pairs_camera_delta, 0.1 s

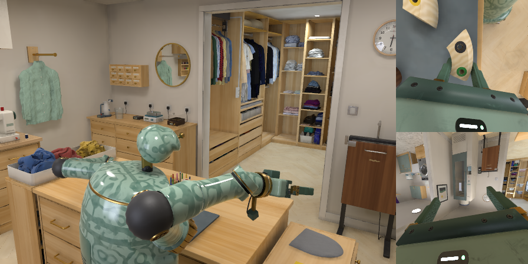R 279 168 918, 81 17 56, -57 2 82, 110. L -451 370 1651, 16 99 6, -74 16 -65, 42. Base. Camera 1671, 1 -97 -23

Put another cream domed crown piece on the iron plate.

R: position x=+0 y=+0 z=+0 | L: position x=+38 y=-39 z=+18 rotation rx=+0.0 ry=+0.1 rz=-0.1 grip=-11 | base forward=+0 left=+0 turn_left=+0.0
